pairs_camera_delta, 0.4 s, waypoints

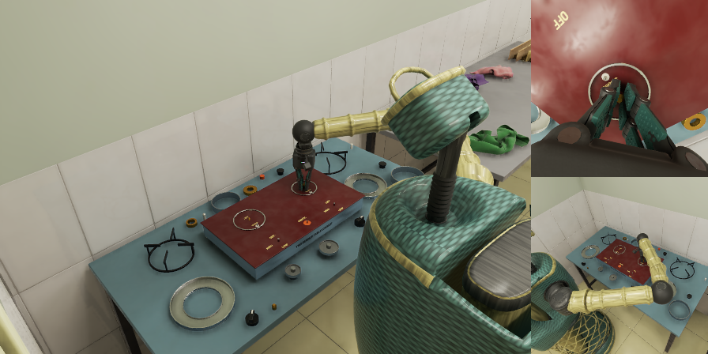R 152 26 1711, 5 83 56, -98 -7 20, 11. Base. Camera 1080, -6 -83 -56

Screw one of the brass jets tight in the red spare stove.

position x=+0 y=+0 z=-1 rotation rx=+2.6 ry=+39.3 rz=+26.3 grip=-3 | base forward=+0 left=+0 turn_left=+0.0
